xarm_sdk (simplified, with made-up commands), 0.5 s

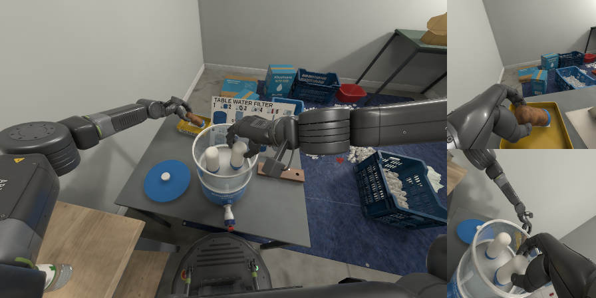R 394 -72 254, 16 14 -98, 71 67 21, 36, tips 15 19 125, 24 69 126, 6 71 125, -10 43 56, -22 42 51. L 730 124 86, 11 -48 -87, -99 5 -15, 35, tips 16 -21 124, 24 -70 125, 7 -72 125, -10 -43 56, -22 -42 51. Base. Head -4 46. Camera 146 -6 601, 58 -5 -81, -7 -100 1
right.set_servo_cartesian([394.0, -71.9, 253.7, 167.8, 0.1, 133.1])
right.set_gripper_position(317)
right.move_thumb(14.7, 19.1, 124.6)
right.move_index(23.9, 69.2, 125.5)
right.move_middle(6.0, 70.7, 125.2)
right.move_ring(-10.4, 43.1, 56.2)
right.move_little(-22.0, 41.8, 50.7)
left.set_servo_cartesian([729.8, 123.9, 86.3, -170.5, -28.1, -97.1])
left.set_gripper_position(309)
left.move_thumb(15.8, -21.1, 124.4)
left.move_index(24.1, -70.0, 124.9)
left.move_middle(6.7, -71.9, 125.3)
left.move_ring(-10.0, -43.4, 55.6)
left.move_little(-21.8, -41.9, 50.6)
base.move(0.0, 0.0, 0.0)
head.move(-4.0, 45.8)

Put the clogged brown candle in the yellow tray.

right.set_servo_cartesian([395.0, -72.1, 253.7, 167.8, 0.1, 133.1])
right.set_gripper_position(184)
right.move_thumb(16.7, 37.1, 120.6)
right.move_index(22.7, 61.2, 123.5)
right.move_middle(5.8, 61.1, 122.2)
right.move_ring(-10.5, 43.4, 56.0)
right.move_little(-21.4, 41.4, 51.4)
left.set_servo_cartesian([736.2, 146.2, 45.9, -170.9, -27.8, -97.1])
left.set_gripper_position(178)
left.move_thumb(17.3, -39.1, 120.4)
left.move_index(22.7, -61.9, 123.3)
left.move_middle(6.5, -62.5, 122.0)
left.move_ring(-10.1, -43.1, 55.6)
left.move_little(-21.4, -41.9, 50.6)
